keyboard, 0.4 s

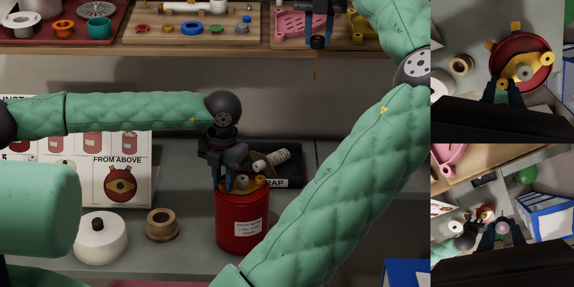R 213 655 1343, -1 100 0, 98 1 -17, 30. L 2 994 1268, 0 100 0, 85 0 -52, 23. Camera 1182, -1 57 82, 100 2 0

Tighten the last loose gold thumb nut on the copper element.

R> a1 x30 L> e33 z11
